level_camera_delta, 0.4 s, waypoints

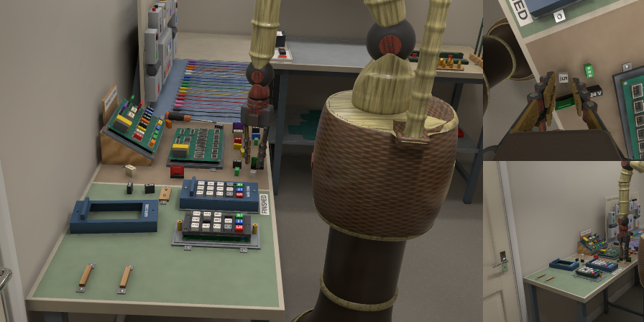R 76 735 1503, 0 100 0, -96 0 29, 27. Base. Camera 797, 2 44 90, 100 -5 0

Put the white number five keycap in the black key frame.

R500522502500499500500 B500500500
